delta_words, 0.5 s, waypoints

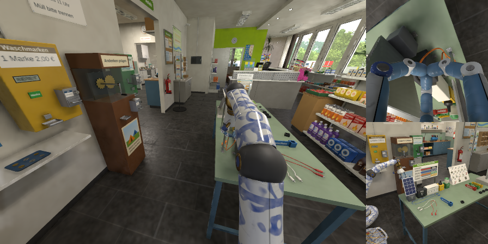R 263 358 545, 18 97 13, -29 -7 95, 0, tips 0 -8 133, 7 4 133, -8 4 133. Base. Camera 1358, 0 45 90, 100 0 0

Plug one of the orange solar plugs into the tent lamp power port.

R right 1 up 124 close 1t500508494i490494492m511494492 B500500500
